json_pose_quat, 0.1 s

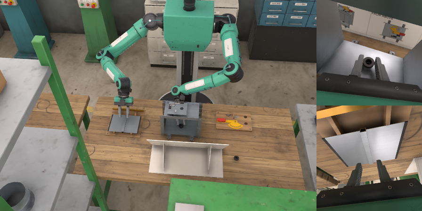R 657 -363 91, 50 0 -86, 1 100 0, 36. L 655 -4 49, 87 16 -47, 18 -98 -1, 28. Base. Camera 1870 55 1579, -66 -11 -75, -12 99 -4
{"right": {"position": [0.657, -0.363, 0.091], "rotation": [0.260, 0.004, 0.966, 0.001], "gripper": 0.036}, "left": {"position": [0.655, -0.004, 0.049], "rotation": [0.049, -0.853, -0.076, -0.514], "gripper": 0.028}, "base": [0.000, 0.000, 0.000]}

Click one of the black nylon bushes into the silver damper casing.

{"left": {"position": [0.655, -0.005, 0.047], "rotation": [0.049, -0.854, -0.076, -0.512], "gripper": 0.000}}
